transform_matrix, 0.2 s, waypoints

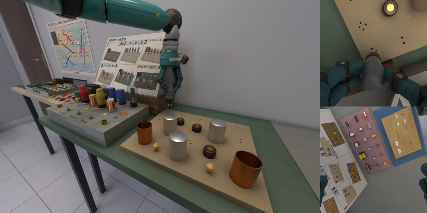R 297 -365 334, 0 1 -100, 0 100 1, 126, tips 0 -75 146, 12 74 147, -12 74 147. L 519 408 110, 1 1 -100, -100 10 -1, 24, tips 0 20 144, 12 -21 146, -12 -21 146. Base. Head 49 23. Camera 169 70 235, 61 69 -39, 75 -66 0
right matrix: -1.000 0.001 0.001 0.297 0.001 1.000 0.006 -0.365 -0.001 0.006 -1.000 0.334; gripper: 0.126; thumb: 0.000 -0.075 0.146; index: 0.012 0.074 0.147; middle: -0.012 0.074 0.147
left matrix: -0.095 -0.995 0.014 0.519 -0.995 0.095 0.006 0.408 -0.007 -0.014 -1.000 0.110; gripper: 0.024; thumb: 0.000 0.020 0.144; index: 0.012 -0.021 0.146; middle: -0.012 -0.021 0.146
base: 0.000 0.000 0.000
head: 0.849 0.400

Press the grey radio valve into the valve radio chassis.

right matrix: -1.000 0.001 0.001 0.297 0.001 1.000 0.007 -0.365 -0.001 0.007 -1.000 0.334
left matrix: -0.096 -0.995 0.010 0.518 -0.995 0.096 0.003 0.412 -0.004 -0.010 -1.000 0.143; gripper: 0.009; thumb: 0.000 -0.009 0.128; index: 0.012 0.004 0.135; middle: -0.012 0.003 0.136
